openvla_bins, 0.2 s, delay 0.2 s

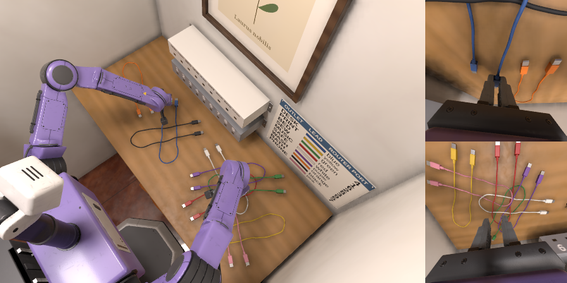R 77 164 1072, 7 34 94, -63 -71 30, 26. L -219 -180 1357, -5 -11 99, -100 5 -4, 14. Base. Camera 1220, 1 -40 -91

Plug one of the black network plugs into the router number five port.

128 128 128 128 128 128 70 128 128 128 128 128 128 0 128 128 128
